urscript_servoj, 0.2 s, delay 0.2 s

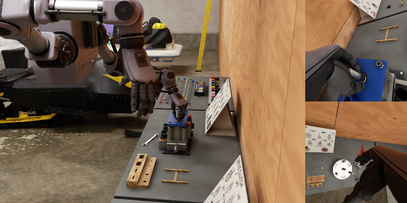R joints 1 118 97 -71 82 -137, 376 -456 1452, -40 23 -89, 71 -54 -46, 96, tips 15 -12 123, 26 105 124, 5 106 125, -16 106 122, -40 102 103. L joints -2 50 78 84 -62 -66, 401 526 996, -1 1 -100, -70 71 2, 24, tips 16 -27 124, 22 -67 125, 5 -66 125, -12 -43 55, -28 -39 51. Torso joints 698. Base. Camera 574 -1330 1753, -16 93 -33, 99 16 -2
servoj([0.0130, 2.0628, 1.6959, -1.2312, 1.4318, -2.3972]) # right
rq_move(0) # right
set_thumb([0.015, -0.012, 0.123]) # right
set_index([0.026, 0.105, 0.124]) # right
set_middle([0.005, 0.106, 0.125]) # right
set_ring([-0.016, 0.106, 0.122]) # right
set_little([-0.040, 0.102, 0.103]) # right
servoj([-0.0389, 0.8729, 1.3644, 1.4668, -1.0783, -1.1473]) # left
rq_move(191) # left
set_thumb([0.016, -0.027, 0.124]) # left
set_index([0.022, -0.067, 0.125]) # left
set_middle([0.005, -0.066, 0.125]) # left
set_ring([-0.012, -0.043, 0.055]) # left
set_little([-0.028, -0.039, 0.051]) # left
set_torso([0.698])
set_base([0.000, 0.000, 0.0000])

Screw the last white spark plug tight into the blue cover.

servoj([0.0119, 2.0644, 1.6961, -1.2309, 1.4310, -2.3972]) # right
servoj([-0.3012, 0.8356, 1.6421, 0.8344, -0.6729, -0.0230]) # left
rq_move(187) # left
set_thumb([0.016, -0.026, 0.124]) # left
set_middle([0.005, -0.067, 0.125]) # left
set_ring([-0.012, -0.041, 0.063]) # left
set_little([-0.027, -0.038, 0.058]) # left
set_base([0.000, 0.000, 0.0004])
